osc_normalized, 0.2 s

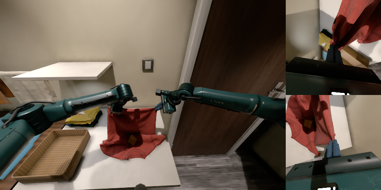R 557 -95 238, 44 45 -78, 87 2 50, 2. L 556 167 238, 43 48 -76, -86 -3 -50, 3. Base. Head -1 31. Camera 119 -2 598, 85 -2 -52, -2 -100 0

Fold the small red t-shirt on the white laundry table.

[0.073, -0.004, 0.180, 0.050, -0.089, 0.021, 0.99, 0.077, -0.005, 0.179, 0.068, -0.095, 0.013, 1.00, 0.000, 0.000, 0.000, 0.000, 0.000]
